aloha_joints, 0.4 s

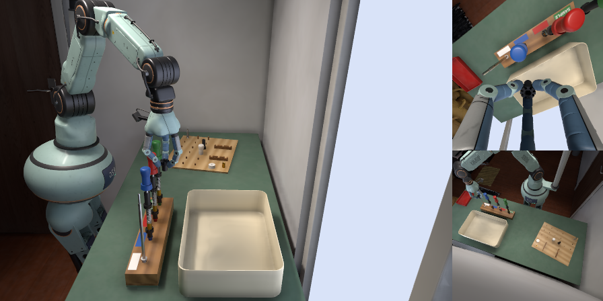R joints 47 27 83 3 67 -78, 381 -394 336, -1 0 -100, 86 51 0, 20, tips 0 -17 146, 15 9 147, -17 10 147. Torso joints 319. Base. Camera 525 -1290 776, 3 91 -41, 100 -2 3
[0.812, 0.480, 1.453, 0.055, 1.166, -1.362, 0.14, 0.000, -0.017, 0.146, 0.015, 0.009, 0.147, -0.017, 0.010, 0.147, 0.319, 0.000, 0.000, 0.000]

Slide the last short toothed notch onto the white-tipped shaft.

[0.944, 0.593, 1.301, 0.054, 1.205, -1.491, 0.04, 0.000, -0.012, 0.144, 0.008, 0.007, 0.144, -0.009, 0.006, 0.143, 0.319, 0.000, 0.000, 0.000]
